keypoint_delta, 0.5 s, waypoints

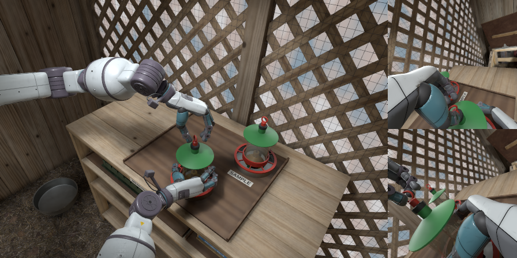R 16 720 630, 14 31 94, 99 0 -15, 119, tips 21 -13 151, 30 126 155, 5 129 154. L 21 567 643, 14 98 -13, -97 11 -20, 29, tips 21 -32 153, 33 -82 155, 9 -80 154. Base. Camera 823, 1 64 77, 100 -2 0

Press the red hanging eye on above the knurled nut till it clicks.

R498496487t500499500i500504499m500501500 L500488500504499501496500499t500498500i500499500m500498500 B500500500
